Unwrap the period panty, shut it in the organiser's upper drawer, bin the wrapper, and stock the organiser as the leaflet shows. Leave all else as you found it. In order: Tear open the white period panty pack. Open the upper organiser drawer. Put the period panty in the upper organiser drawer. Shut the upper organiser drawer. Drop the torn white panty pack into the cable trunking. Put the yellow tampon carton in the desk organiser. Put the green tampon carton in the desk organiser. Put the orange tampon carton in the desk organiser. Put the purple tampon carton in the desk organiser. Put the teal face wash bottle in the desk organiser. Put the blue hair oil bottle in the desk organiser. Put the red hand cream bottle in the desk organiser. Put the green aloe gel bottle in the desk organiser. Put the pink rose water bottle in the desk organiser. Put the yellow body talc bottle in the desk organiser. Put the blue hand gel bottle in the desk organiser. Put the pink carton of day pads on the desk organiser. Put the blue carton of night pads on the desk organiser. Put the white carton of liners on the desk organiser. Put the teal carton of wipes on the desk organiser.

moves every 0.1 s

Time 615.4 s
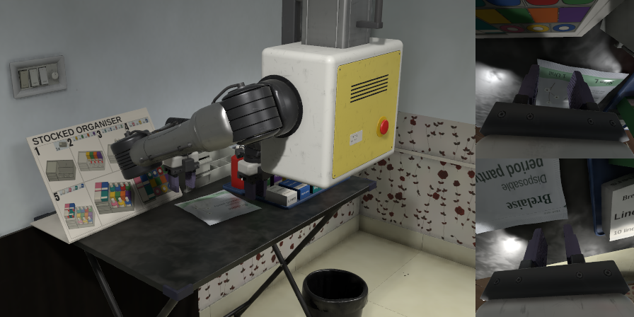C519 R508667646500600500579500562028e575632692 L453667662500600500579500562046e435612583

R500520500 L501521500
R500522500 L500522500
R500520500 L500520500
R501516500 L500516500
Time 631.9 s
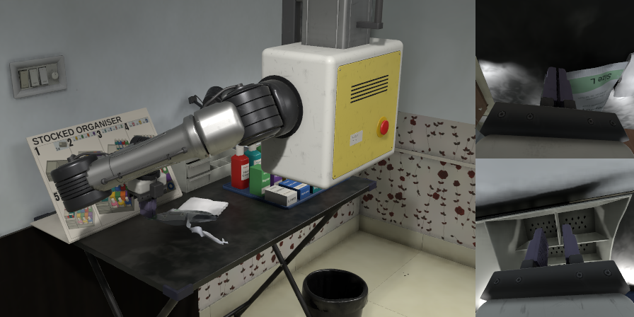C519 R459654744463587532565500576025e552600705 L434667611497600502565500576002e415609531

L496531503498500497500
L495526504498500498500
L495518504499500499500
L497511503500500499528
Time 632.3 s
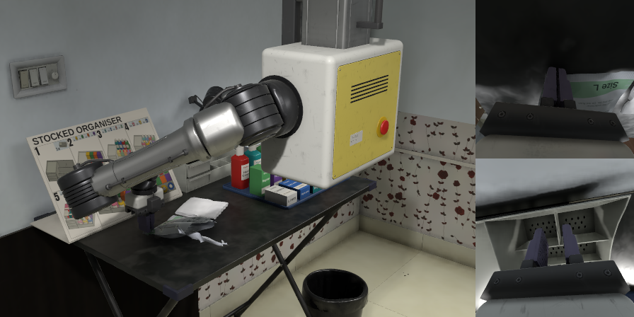C519 R459654745463587532565500576025e553600705 L432677612500600500565500576002e417614533

L499505501
hold
hold
hold
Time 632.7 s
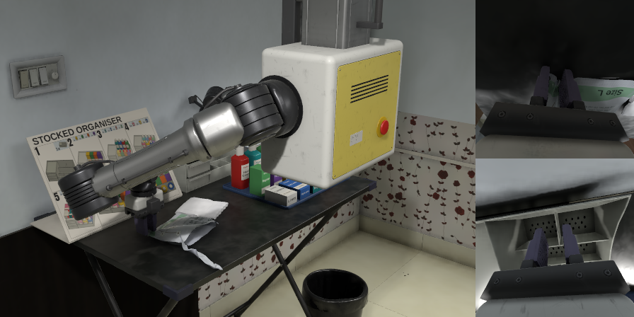C519 R459654745463587532565500576025e553600705 L432677612500600500565500576024e418615533

hold
hold
hold
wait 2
L501494501
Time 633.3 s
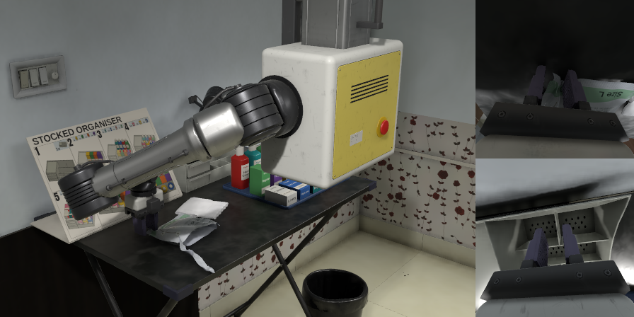C519 R459654745463587532565500576025e553600705 L432677612500600500565500576030e418615533

L502487502
L503479505499501502500
L505476508499503504500
L507480513500506507500
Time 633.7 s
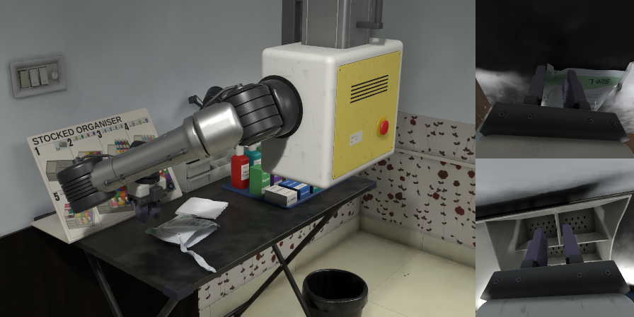C519 R459654745463587532565500576025e553600705 L434669614497600500567502574030e417612536

L509487516499508510500e499492523
L511493519499510512500
L510497521499511513500
L510498521498511514500
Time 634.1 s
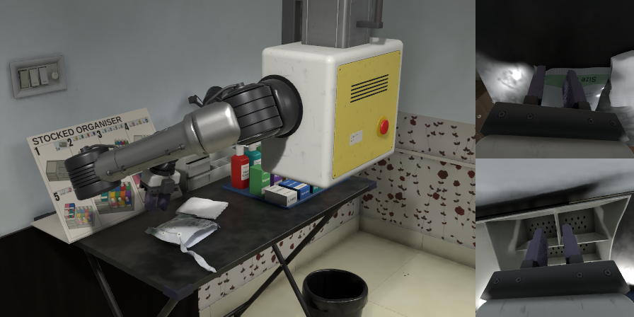C519 R459654745463587532565500576025e553599705 L438665622480598500575515564030e417610547

L510498521499512515500
L511497522499512514500
L511497521499511514500
L511497521499512514500
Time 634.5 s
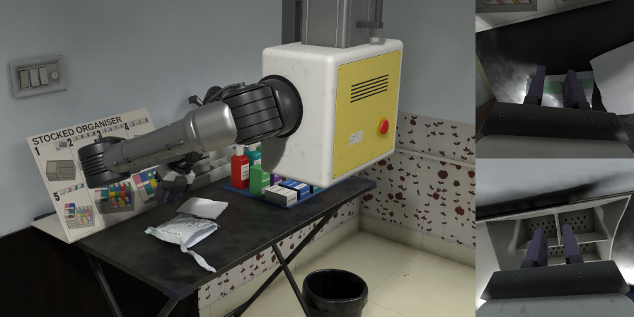C519 R459654745463587532565500576025e553600705 L443664633457590505580536548030e421609560

L511497521499512514500e509493530
L511497522499511515500
L510497522499511515500
L511497522498512514500
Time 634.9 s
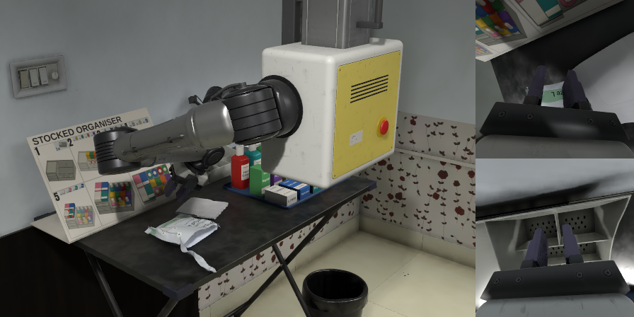C519 R459654745463587532565500576025e553600705 L448663642439579512577554533030e426607573

L511496522499512514500
L512496522499512514500
L512497521499512514500
L512497522499511514500
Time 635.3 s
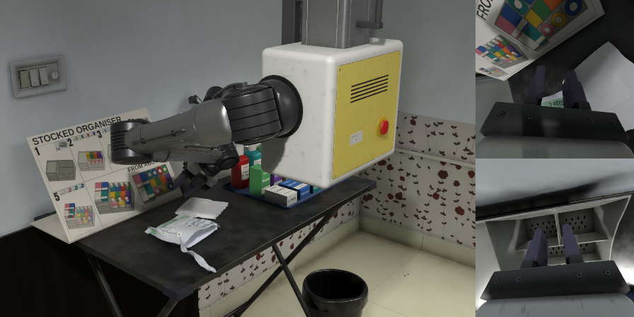C519 R459654745463587532565500576025e553600705 L452662651428566522570569520030e432605584

L512496522499511514500e517491525
L512496522499512514500
L512496522499512514500
L513497522499512514500
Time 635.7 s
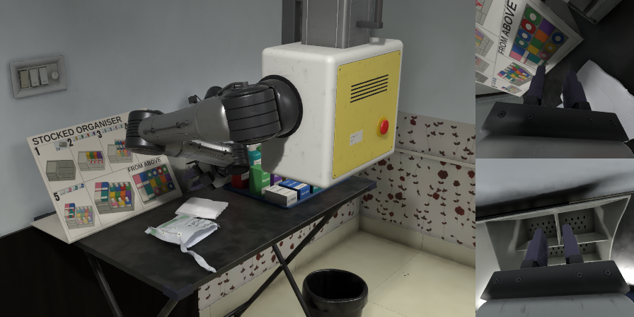C519 R459654745463587532565500576025e553600705 L458660662420548536554584506030e440602595

L513496522499512514500
L513496522499511514500
L513496522499511514500e520493519
L513496522498512514500e519496516
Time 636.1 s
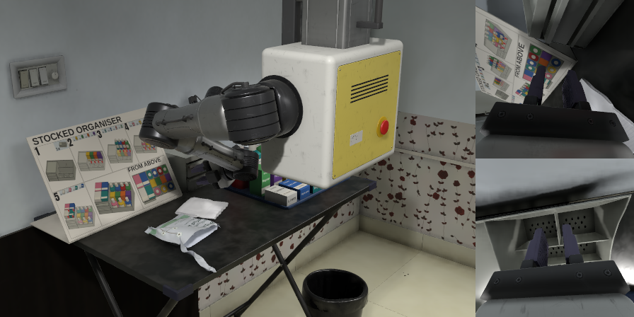C519 R459654745463587532565500576025e553600705 L464658672419531550534594497030e448600603

L513496522498512514500e515505509
L513497521499511513500e513511505
L512497519499510512500e511511503
L509497514500508509500e508508502
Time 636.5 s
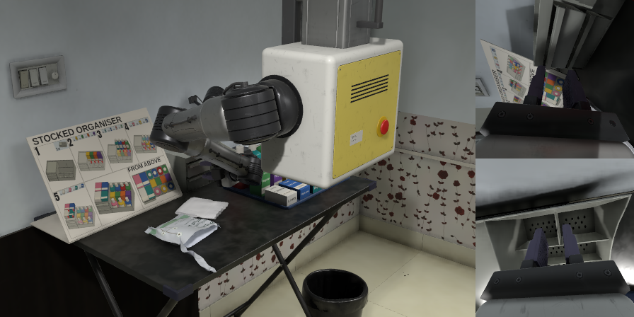C519 R459654745463587532565500576025e553600705 L469657680423518561516598492030e454603606

L506499509500505506500e505506501
L503500504e502503500
R500500500 L501500501500501501500
hold
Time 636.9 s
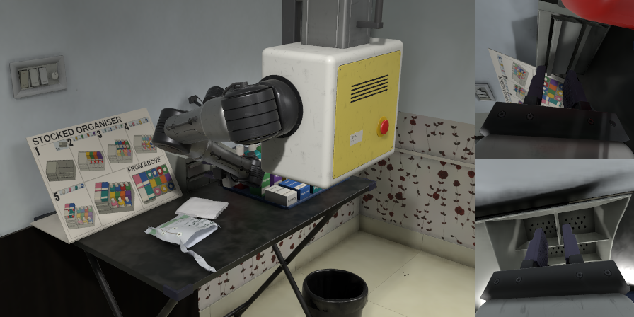C519 R459654745463587532565500576025e553600705 L471656682425514565510599491030e456605606

hold
R499504502500500500495 L497499502500500500495
R498508503 L495499504e497505496
R496513504 L491500507e496510493
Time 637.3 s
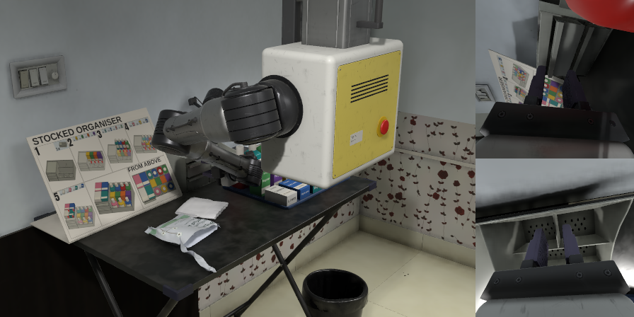C519 R458656746463587532565500576025e552600704 L470656683425514565510599491029e455605605

R495517504 L488501509e495512491
R497518504500501501500 L486499511500500500497e496510493
R499516502500501501495 L487500511e498505496
R500511501500500500500 L489500509
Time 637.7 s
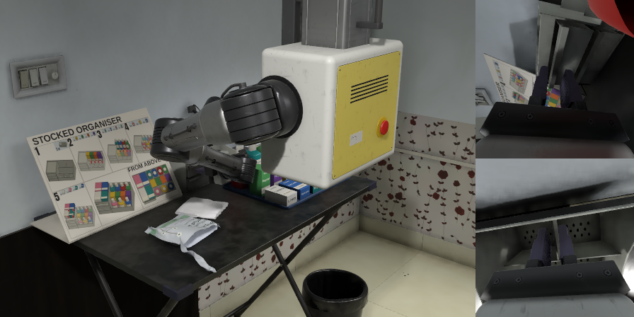C519 R457664747462587532566500575015e548604702 L464656688425514564510599491022e454609603

R500507500500500500495 L492500507
R500503500500500500500 L495499504
R500501500500500500497 L497499502
L499500501
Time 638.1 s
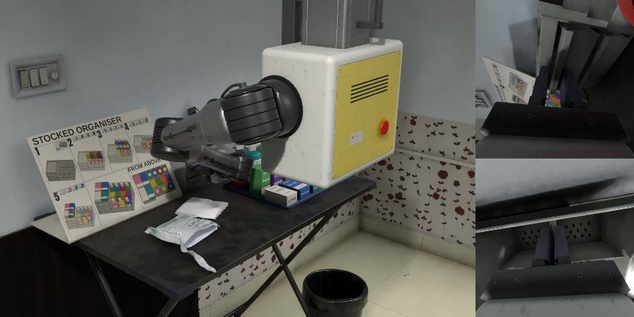C519 R457665747462587532566500575005e547605701 L461656690425514565510599491022e454609603

R499500500500500500497
hold
R500500500 L500500500500500500495
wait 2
R500500500500500500505
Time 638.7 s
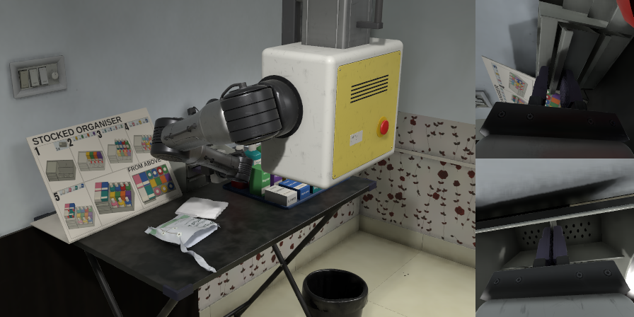C519 R457665747462587532566500576002e547605701 L461656690425514565510599491018e454609603

L500500500500500500495
hold
L500500500500500500496
hold
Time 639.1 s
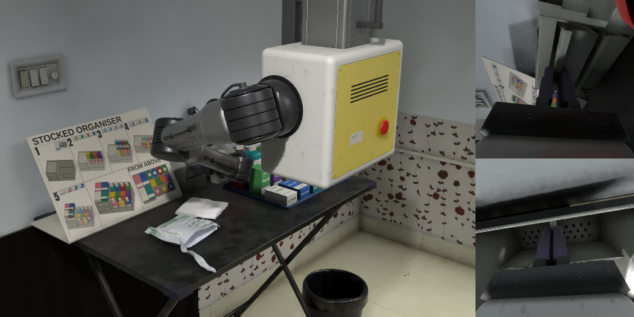C519 R457665747463587532566500575002e547605701 L462656690425514565510599491009e454609603

L500499500500500500497
hold
hold
hold
L503500498
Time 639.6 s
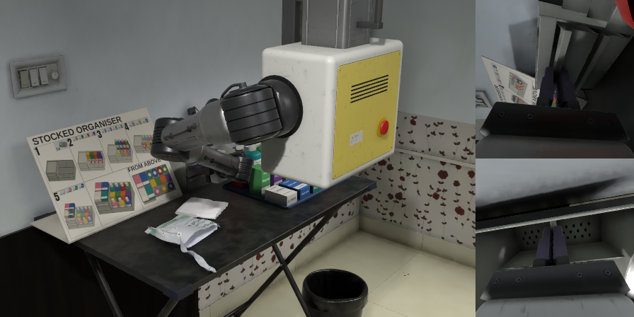C519 R457665747463587532566500576002e547605701 L462656690425514565511599491009e454609603

L506500495
L512500490
L517500485
L521500482
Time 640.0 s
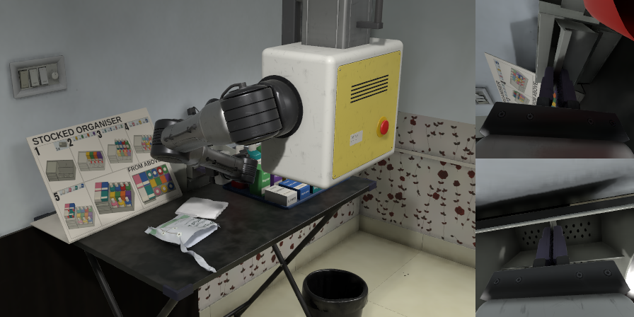C519 R457665747463587532565500576002e547605701 L466656686425514564510599491009e454610602

R500500501 L522500481e500501499
L522500482e501501500
L522500482e501503499
L522500481
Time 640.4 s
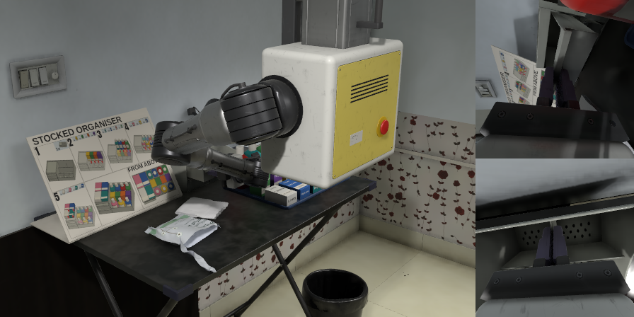C519 R457665747462587532565500576002e547605701 L475656678424514564510599491009e455612602

L522500481e501510495
L520500483e502514493
L518500485e502512494
L514500489e502509496
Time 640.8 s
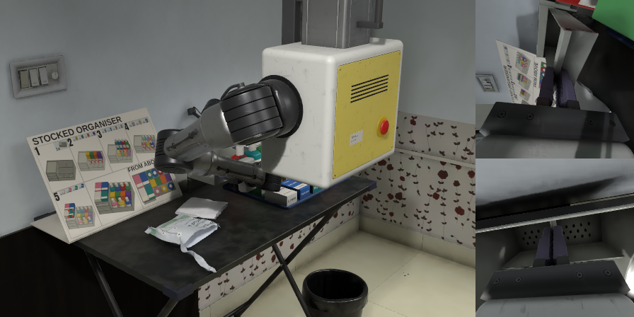C519 R457665747462587532565500576002e547605701 L484656671425514564510599491009e456617600

L509500493e501508496
L505500496
hold
hold
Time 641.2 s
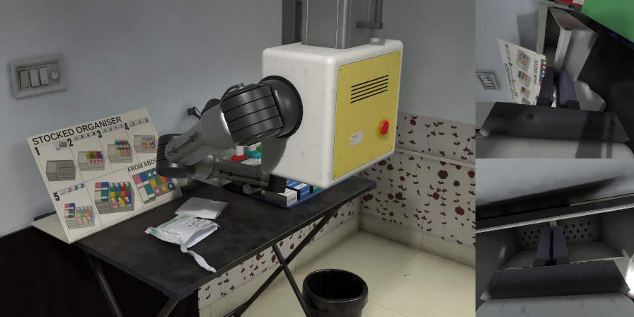C519 R457665747462587532565500576002e548605701 L486656669425513564510599491009e457619599

L500500500
L500500500500501499515
hold
hold
hold
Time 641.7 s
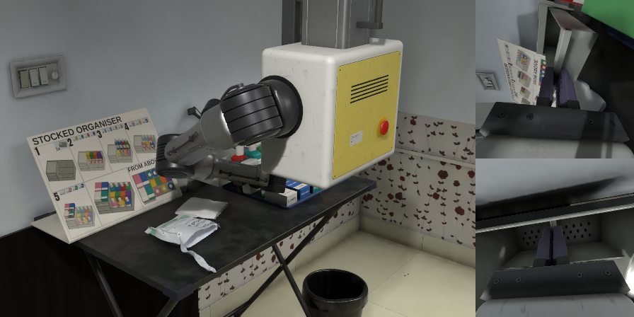C519 R457665747462587533565500576002e548605701 L486656668425514564510599491013e456619599

hold
hold
L500500500
L503499498
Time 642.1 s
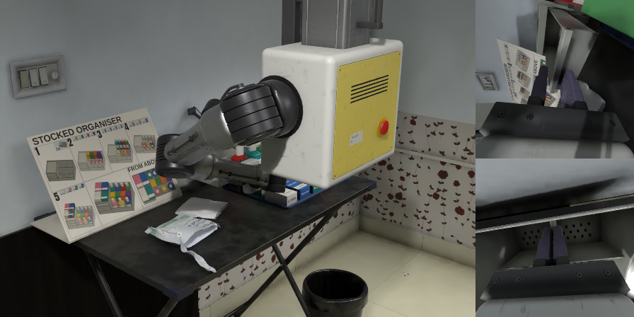C519 R457665747462587533565500576002e548605701 L486656668425514565511599491024e456619599

L505499496e502505497
L505500497500499500500e503495504
Le503480515
L500499501500500500500e504472519
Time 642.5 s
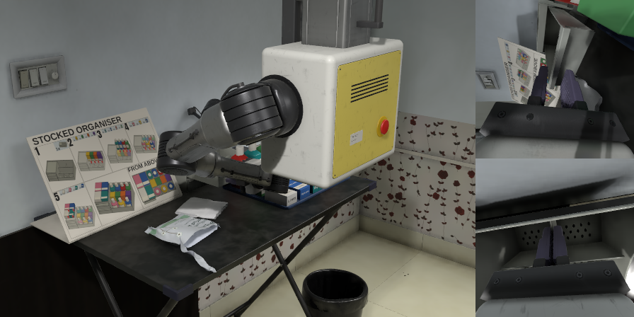C519 R457665747462587533566500576002e547605701 L488656667425514564511599491024e458616601

Le506471519
L499500499500500499540e508472518
L501498496500498497540e505482511
L503494492501495495540
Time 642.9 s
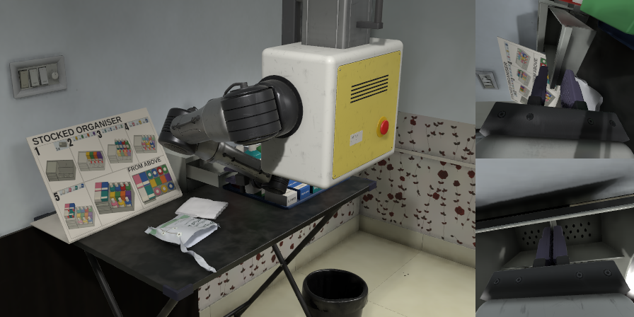C519 R457665747462587533565500576002e547605701 L488655666425515564513599492024e460605608

L501491491501491492540
L496488493502489488540e498484505
L493486494503488487540e499471510
L493485495503488488538e497472507
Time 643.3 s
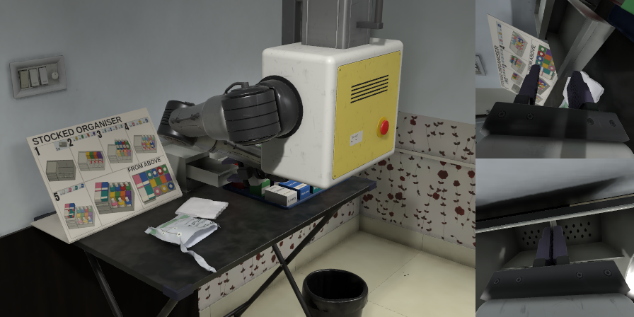C519 R457665747462587533566500576002e547605701 L487651663420524554527596497045e459599610

L493486494502488487500e495479503
L493486494503488487500e492482500
L492487495503487487500e490488497
L492488495503487487500e490491496
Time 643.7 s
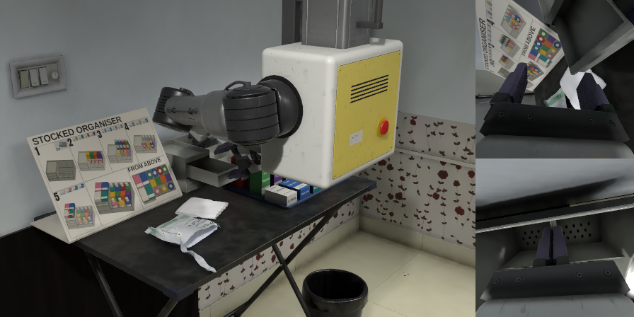C519 R457665747462587533566500576002e547605701 L484645661417538541545589507079e456591610

L493491495502488487500e489496494
L494494495502488487500e489500493
L494498494503488487500e489499493
L493500494503488487500e490496494
